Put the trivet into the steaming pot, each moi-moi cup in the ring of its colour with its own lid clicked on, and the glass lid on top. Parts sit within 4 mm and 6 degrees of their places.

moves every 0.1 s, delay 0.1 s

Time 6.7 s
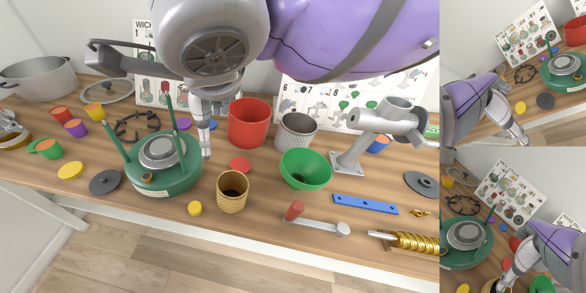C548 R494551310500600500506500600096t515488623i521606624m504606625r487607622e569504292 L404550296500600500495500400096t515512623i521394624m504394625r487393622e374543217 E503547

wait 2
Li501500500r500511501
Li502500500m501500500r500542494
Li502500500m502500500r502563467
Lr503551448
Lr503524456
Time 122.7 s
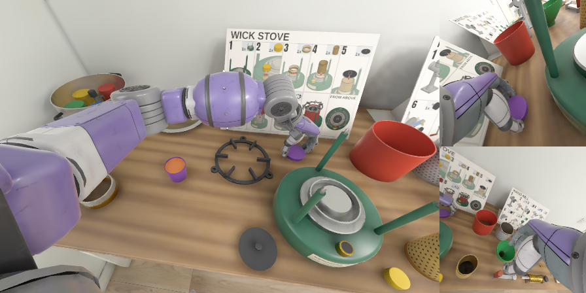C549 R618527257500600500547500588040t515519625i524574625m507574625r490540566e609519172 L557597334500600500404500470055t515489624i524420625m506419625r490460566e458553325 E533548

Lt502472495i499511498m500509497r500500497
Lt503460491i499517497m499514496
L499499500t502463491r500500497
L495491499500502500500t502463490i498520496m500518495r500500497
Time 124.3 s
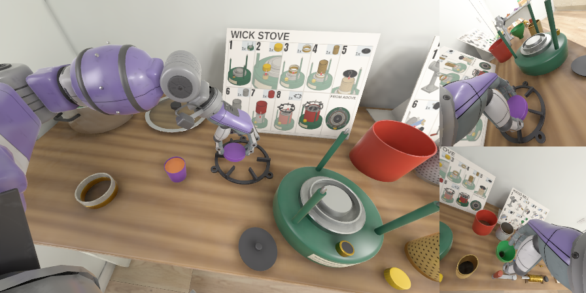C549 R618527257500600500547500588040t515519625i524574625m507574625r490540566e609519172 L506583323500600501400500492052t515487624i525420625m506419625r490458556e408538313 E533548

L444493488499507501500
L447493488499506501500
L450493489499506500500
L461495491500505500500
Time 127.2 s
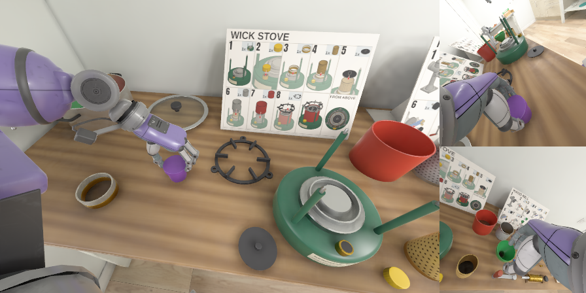C549 R618527257500600500547500588040t515519625i524574625m507574625r490540566e609519172 L471587315501600501400501507051t516487624i525422625m506421624r490457556e385518286 E533548

L497489506499495501500
L497480512500489500500
L494475522500485500500
L492473531500482500500
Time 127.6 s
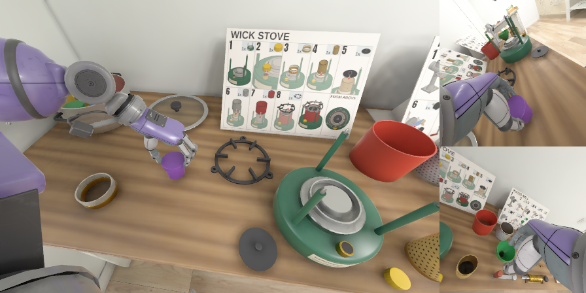C549 R618527257500600500547500588040t515519625i524574625m507574625r490540566e609519172 L470583317500600500400500500051t516487624i525421625m506420624r490457556e384517284 E533548

L491475537500481500500
L490478538501480500500
L490481538501480500500
L490482538500481500500
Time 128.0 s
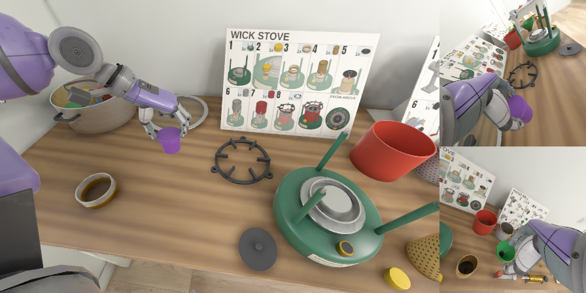C549 R618527257500600500547500588040t515519625i524574625m507574625r490540566e609519172 L466573331500600500404500473051t516487624i525421625m506420624r490457556e384516283 E533548

L489482539500481500500
L488483539500481500500e504509511
L485485538501481500500
L482485537501481500500
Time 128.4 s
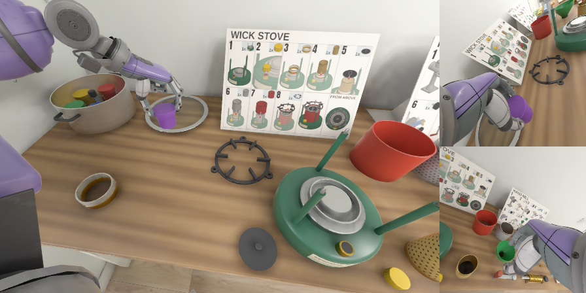C549 R618527257500600500547500588040t515519625i524574625m507574625r490540566e609519172 L462565348500600499415500447051t516487624i525421625m506420624r490457556e386518287 E533548

L478487535500480501500
L475488534500480501500
L471490532501481500500
L469491529501481500500
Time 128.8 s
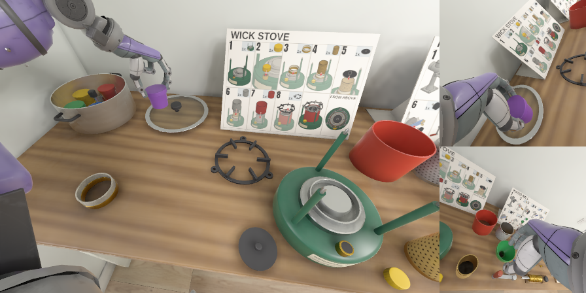C549 R618527257500600500547500588040t515519625i524574625m507574625r490540566e609519172 L453560363500600499434499425051t516487624i525421625m506420624r490457556e388520291 E533548

L465493526501481501500
L463495523500481501500
L460497520500480500500
L460499517501481500500
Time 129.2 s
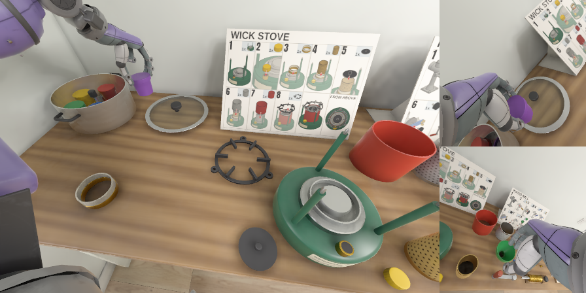C549 R618527257500600500547500588040t515519625i524574625m507574625r490540566e609519172 L439557374500600499457500410051t516487624i525421625m506420624r490457556e388520291 E533548

L458499516501480501500
L458500516500480501500
L458500516500480500500
L461500515500482500500
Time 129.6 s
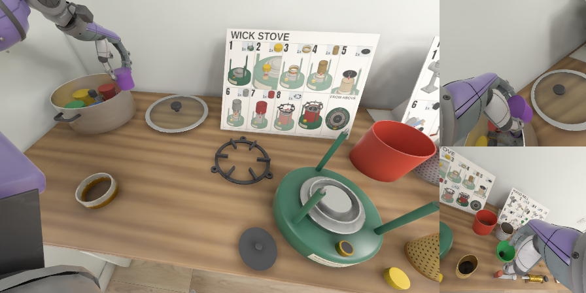C549 R618527257500600500547500588040t515519625i524574625m507574625r490540566e609519172 L422557382500600500484500401051t516487624i525421625m506420624r490457556e387519290 E533548

L466499513500484501500
L474499510501488501500
L486500505501493501500
hold
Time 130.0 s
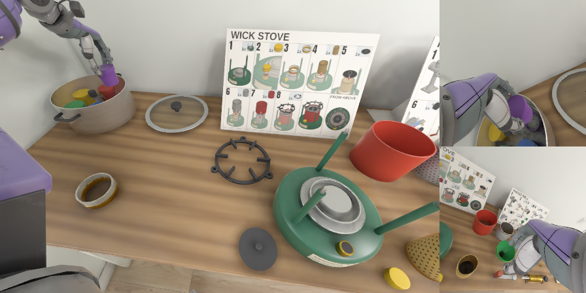C549 R618527257500600500547500588040t515519625i524574625m507574625r490540566e609519172 L408557387500600500507500400051t516487624i525421625m506420624r490457556e388520292 E533548

hold
hold
L499509501t502468493i498515498m499514497
L498520502t501473495i498513499m500512498
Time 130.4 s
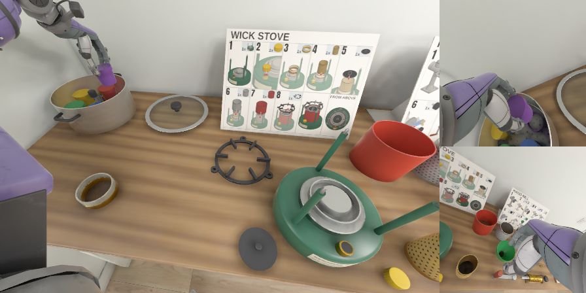C549 R618527257500600500547500588040t515519625i524574625m507574625r490540566e609519172 L406557388500600500509500400051t516487624i525421625m506420624r490457556e388519292 E533548

L498529501t501476496i498511499m500511498
L499534500t501478497m500511498
L500534500t500485498i499509499m500508498r500499499
L500532500
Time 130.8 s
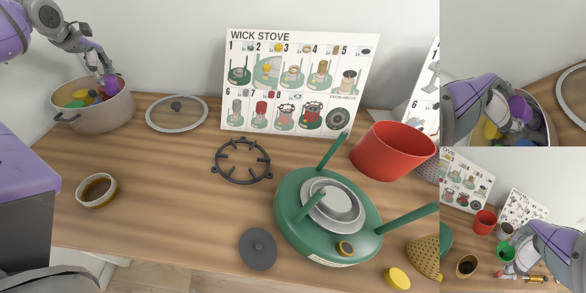C549 R618527257500600500547500588040t515519625i524574625m507574625r490540566e609519172 L406568388499600500509500400052t516487624i524420625m506420625r490457556e388519291 E533548

L500526500t500484498i499508499
L500519500
L500513500
L500510500
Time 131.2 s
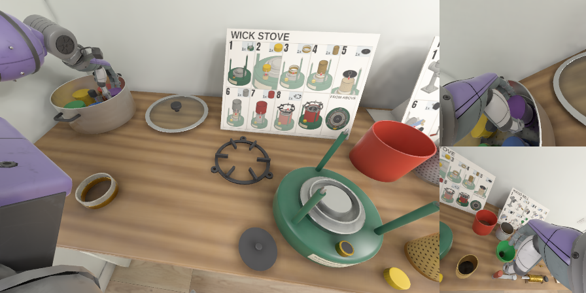C549 R618527257500600500547500588040t515519625i524574625m507574625r490540566e609519172 L406579388499600500509500400053t516488624i524420625m506420625r490456555e388520292 E533548

L501506499
hold
hold
L499501500
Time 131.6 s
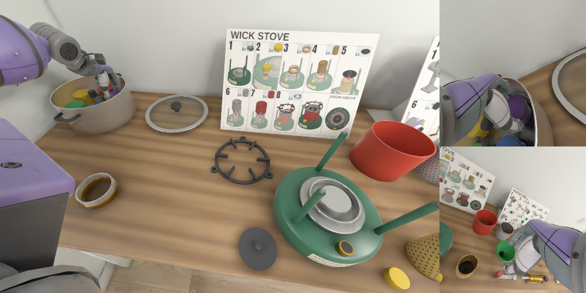C549 R618527257500600500547500588040t515519625i524574625m507574625r490540566e609519172 L406582388500600500509500400053t515488624i524420625m506420624r490456555e388520292 E533548

Lt498507500i500494500m500495500
Lt497510499
Lt497510499i500493500m500494500
Lm500495500
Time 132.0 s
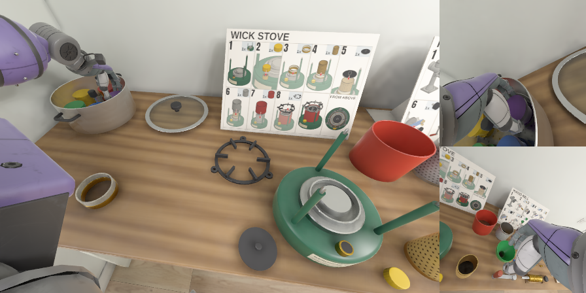C549 R618527257500600500547500588040t515519625i524574625m507574625r490540566e609519172 L406582388499600500509500400061t514493624i524417625m506417624r490456555e388520292 E533548

Lt500499500i498499500m499499501
Lt500495501i497501500m498501501
hold
Lt501496500
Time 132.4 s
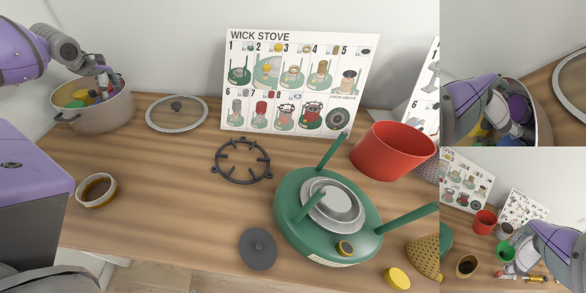C549 R618527257500600500547500588040t515519625i524574625m507574625r490540566e609519172 L406582388499600500509500400067t513496624i523413625m505414625r490456555e388521292 E533548

hold
hold
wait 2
L501490500500504499500e498503497
L502479500500507499500e498501497
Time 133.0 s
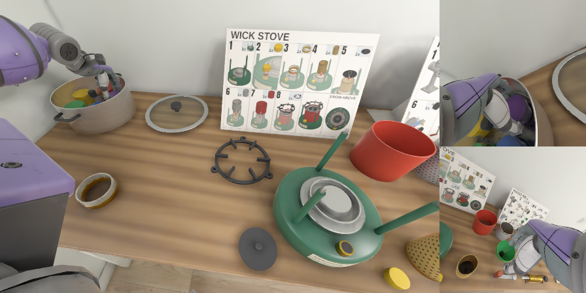C549 R618527257500600500547500588040t515519625i524574625m507574625r490540566e609519172 L406582388499600500509500400062t514492624i521414625m504415625r490456555e388521292 E533548

L508466500500511500500
L516462499500514501500
L530466499500517500500
L542477499499517500500
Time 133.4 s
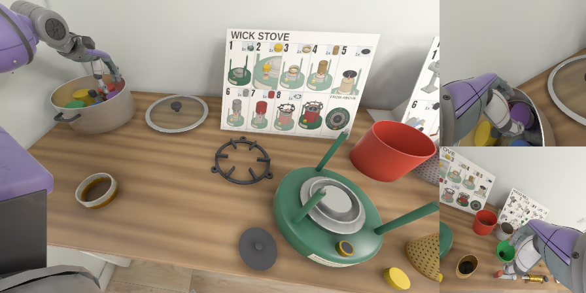C549 R618527257500600500547500588040t515519625i524574625m507574625r490540566e609519172 L409570388500600500494500400062t514492624i521414625m504415625r490456555e388520291 E533548

L550491498499517500500
L551502498500517500500
L553507498500517499500
L553509498500517499500
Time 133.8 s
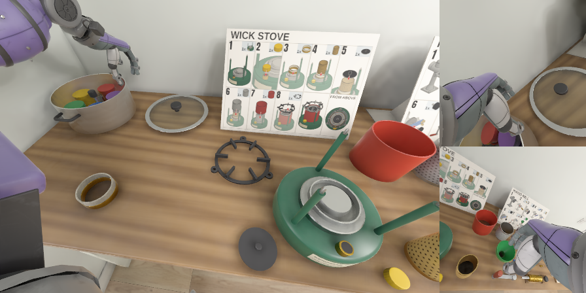C549 R618527257500600500547500588040t515519625i524574625m507574625r490540566e609519172 L428564387499600500470500405062t514492624i521414625m504415625r490456555e391523296 E533548

L551512498500517500500
L548516498500517500500
L543524498500516500500
L533530498500515499500
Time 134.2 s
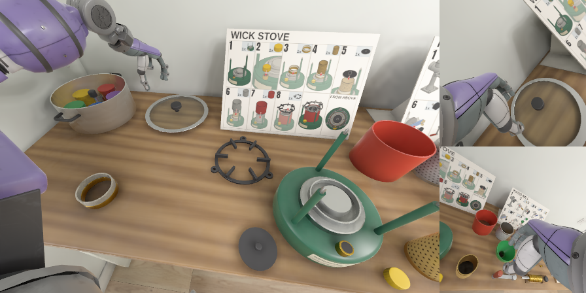C549 R618527257500600500547500588040t515519625i524574625m507574625r490540566e609519172 L450569386499600500447500415062t514492624i521414625m504415625r490456555e397529304 E533548

L520529499500512499500
L509523500500509500500
L503513500
hold
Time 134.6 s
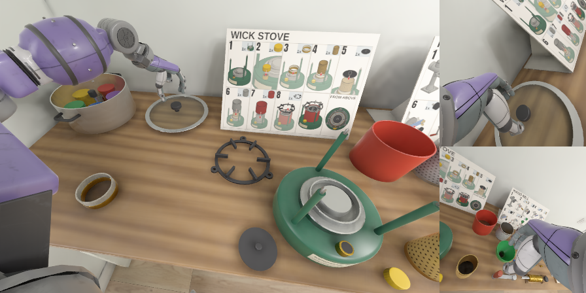C549 R618527257500600500547500588040t515519625i524574625m507574625r490540566e609519172 L459580385500600500433500426062t514492624i521414625m504415625r490456555e401534307 E533548

hold
L499500500
hold
hold
L500510500t501498500i502500500m502500500r500504511
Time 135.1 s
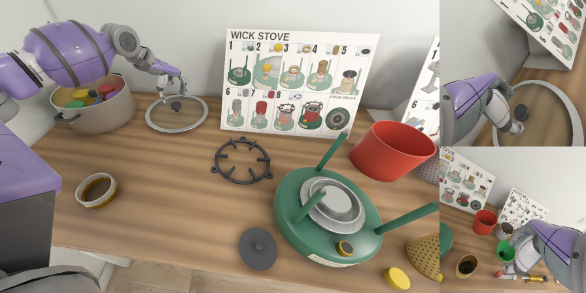C549 R618527257500600500547500588040t515519625i524574625m507574625r490540566e609519172 L459582385500600500432500427062t514492624i521414625m504415625r490456555e401534307 E533548

L500519500t502491500i502503500m502503500r500503510
L500521500t501497500i502502500m502502500r500502509
L500517500t501495500i501503500m501503500
L500510500t500502500m500501500
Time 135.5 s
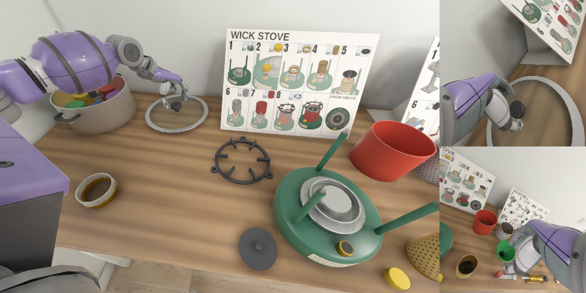C549 R618527257500600500547500588040t515519625i524574625m507574625r490540566e609519172 L459589385500600500432500427055t515487624i524416625m506417625r490460566e401536307 E533548

hold
hold
hold
Lt500495500i500505500m500505500
hold
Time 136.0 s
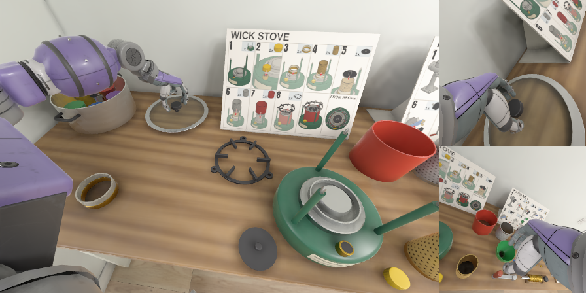C549 R618527257500600500547500588040t515519625i524574625m507574625r490540566e609519172 L460590385500600500432500427055t515488624i524418625m506418625r490460566e401536307 E533548

Li500505500m500505500
Lt500496500i500505500m500505500
Lt500496500i500505500m500505500
Li500505500m500505500
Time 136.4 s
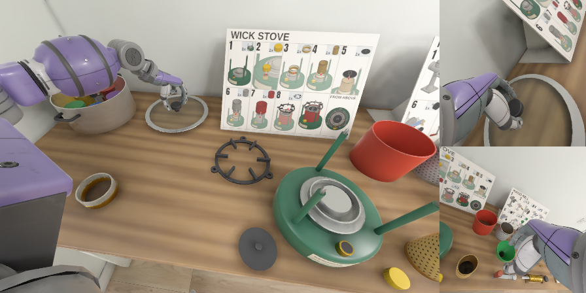C549 R618527257500600500547500588040t515519625i524574625m507574625r490540566e609519172 L459590385500600500432500427043t515482624i524425625m506424625r490460566e401536307 E533548

Lt500497500i500505500m500505500
Lt500497500i500505500m500505500
Lt500497500i500505500m500505500
Lt500496499i499502499m500502499
Lt501484497i499508498m500507497r500500498
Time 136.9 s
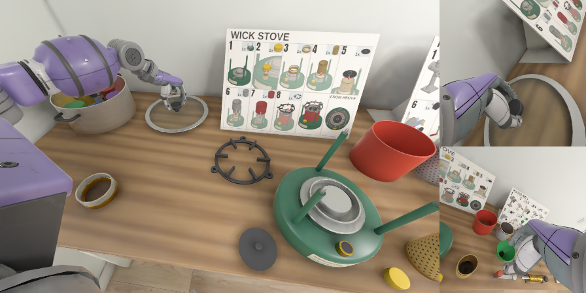C549 R618527257500600500547500588040t515519625i524574625m507574625r490540566e609519172 L460590385500600500432500427034t515479624i524430625m506430625r490460566e401536307 E533548

Lt503473492i498513496m500512495r500500497
Lt503470491i498515496m500514495
Lt503470491i498516496m499515495r500500497
Lr500500497
hold
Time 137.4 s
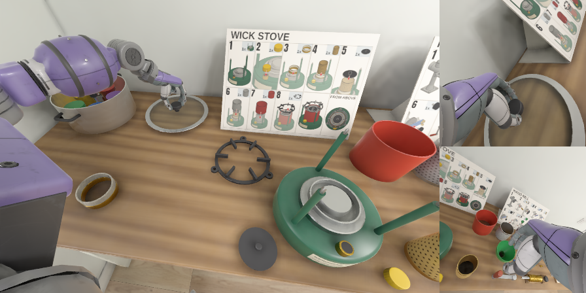C549 R618527257500600500547500588040t515519625i524574625m507574625r490540566e609519172 L459590385500600500432500427031t515477624i524431625m506432625r490460562e401536307 E533548

Lt504470490r500500497
L500494500
L500483500
L499466500t503470490i498516495r500499498
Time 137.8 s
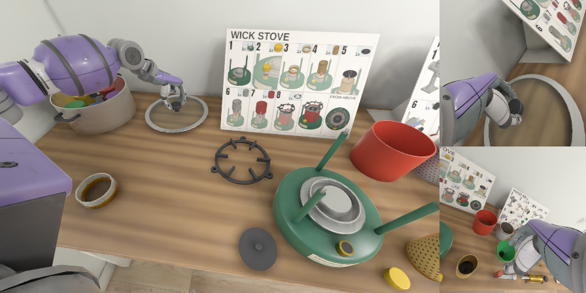C549 R618527257500600500547500588040t515519625i524574625m507574625r490540566e609519172 L459589385499600500432499427031t515477624i524431625m505432625r490460559e401536307 E533548

L497451500
L491445500500499499500
L480447500r500499498
L467456499500499500500
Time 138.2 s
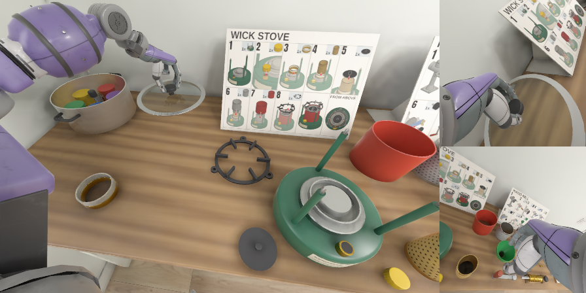C549 R618527257500600500547500588040t515519625i524574625m507574625r490540566e609519172 L457570385500600500433500426031t515477624i524431625m505432625r490459557e400533307 E533548

L455467499
L448479498500499500500
L443487499
L443492499500499500500
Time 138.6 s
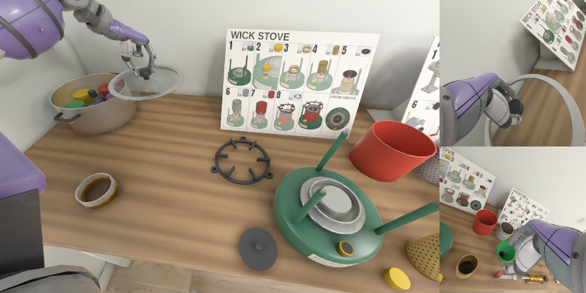C549 R618527257500600500547500588040t515519625i524574625m507574625r490540566e609519172 L438558385500600500434500425031t515477624i524431625m505432625r490458556e396527302 E533548

L442494499
L442493499500499501500
L443493499
L444495499500499500500
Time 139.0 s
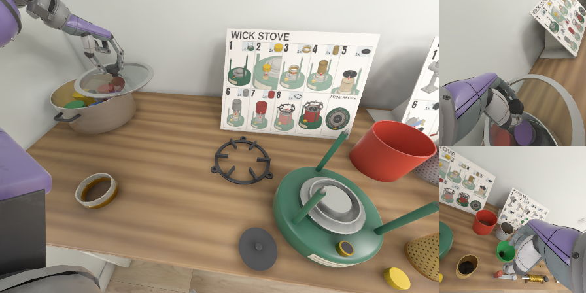C549 R618527257500600500547500588040t515519625i524574625m507574625r490540566e609519172 L413555385500600500434500425031t515477624i524431625m505432625r490458556e392523297 E533548

L446497499500498500500
L456503499
L470510499
L485511499
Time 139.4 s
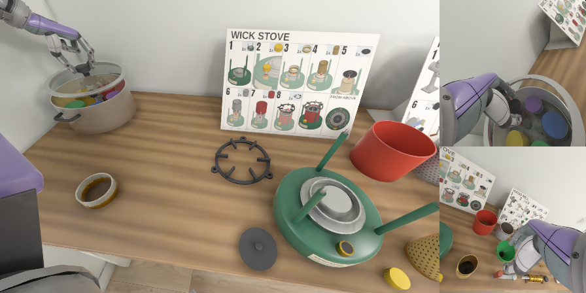C549 R618527257500600500547500588040t515519625i524574625m507574625r490540566e609519172 L393556385501600501436501423031t515477624i524431625m505432625r490458556e393524299 E533548

L494506500
hold
hold
hold
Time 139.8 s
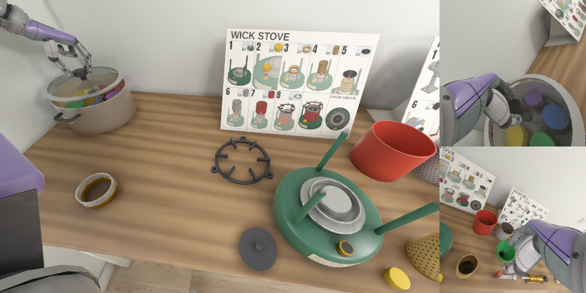C549 R618527257500600500547500588040t515519625i524574625m507574625r490540566e609519172 L390559385500600500436500423031t515477624i524431625m505432625r490458556e394525301 E533548

L500505499
L499512499
L499514499
L500511500t501470490r499499500
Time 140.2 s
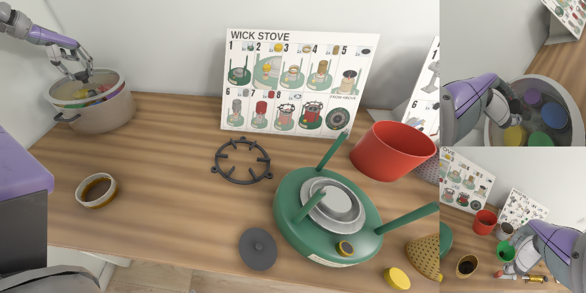C549 R618527257500600500547500588040t515519625i524574625m507574625r490540566e609519172 L390562385500600500436500423031t515477624i524431625m505432625r490458556e393525300 E533548

L501508500
L500507499
L500504499
hold
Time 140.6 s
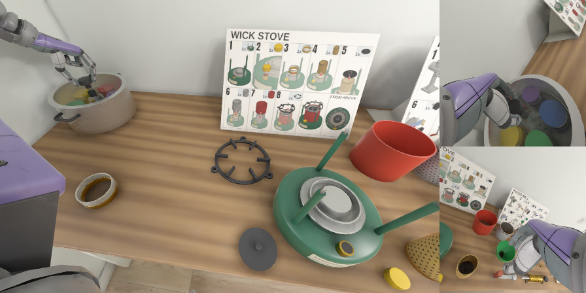C549 R618527257500600500547500588040t515519625i524574625m507574625r490540566e609519172 L390566385500600500436500423031t514477624i524431625m505432625r489457556e393525299 E533548

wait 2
L500501500t502484496i499508498m500507497
Lt500499500i500500501m500501500
Lt500501500i500499500m500499500
Lt500501500i500499500m500499500
Lt500501500i500498500m500498500
Lt500502500i500497500m500497500
Lt501507500i500491500m500491500r500502504
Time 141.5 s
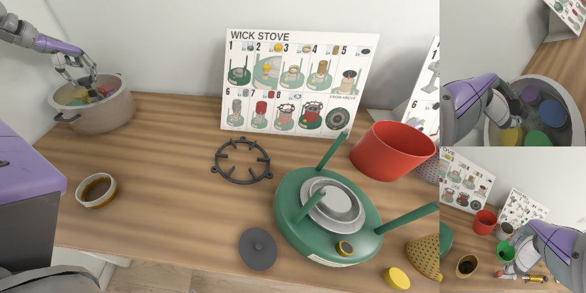C549 R618527257500600500547500588040t515519625i524574625m507574625r490540566e609519172 L390566385500600500436500423036t514480624i524429626m505429625r489457556e393525299 E533548

Lt501509500i499491500m501490500r500501505
Lt501506500r501501505
Lr501501505
Lr500501505
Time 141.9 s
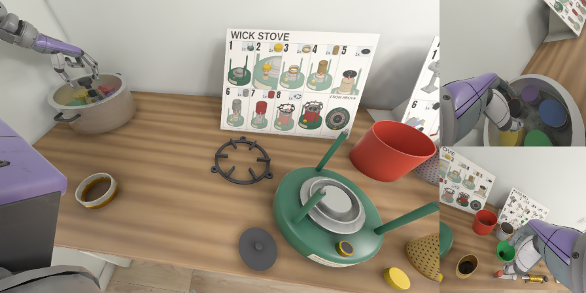C549 R618527257500600500547500588040t515519625i524574625m507574625r490540566e609519172 L390566385500600500436500423053t515488624i524420626m506419626r489458560e393525299 E533548

Lr500501504
hold
hold
L500491500
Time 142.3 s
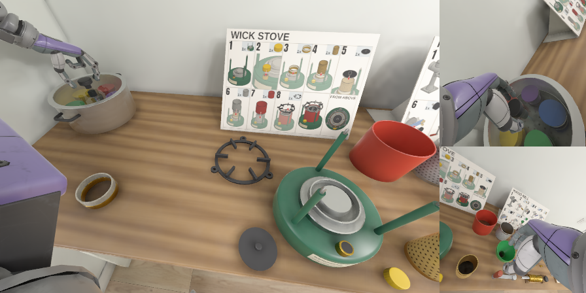C549 R618527257500600500547500588040t515519625i524574625m507574625r490540566e609519172 L390566385500600500436500423054t515488624i523419626m506418626r490460566e393525299 E533548

L500480499
L501469495
L502463490
L504461481
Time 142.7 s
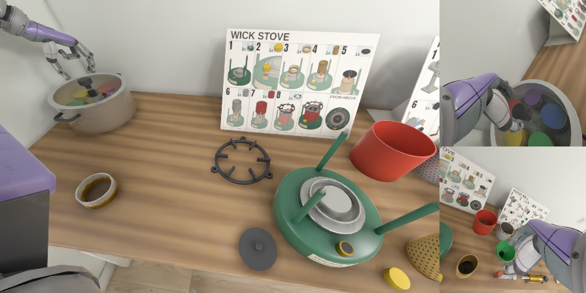C549 R618527257500600500547500588040t515519625i524574625m507574625r490540566e609519172 L390557383500600500436500423054t515488624i523419626m506418626r490460566e393524299 E533548

L506464472
L507472466
L507481465
L507490470e487489468
